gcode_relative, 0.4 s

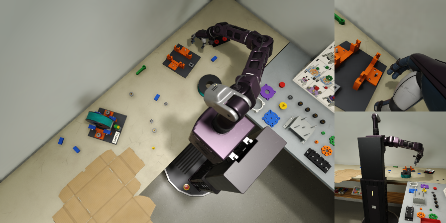R 481 -423 111, -4 19 -98, 99 15 -1, 54, tips 13 7 104, 20 73 105, 5 73 105, -8 33 55, -18 33 50. Base. Camera 45 253 1305, 21 -20 -96, -70 -71 -1

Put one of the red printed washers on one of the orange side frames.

G91 G1 X-22.1 Y-83.9 Z30.6 A-5.6 B-1.3 C0.0 S41.7
M100 (thumb) 0.2 1.8 -0.1
M100 (index) 0.1 0.4 0.0
M100 (middle) 0.0 -0.7 0.0
M100 (ring) 0.0 1.1 0.0
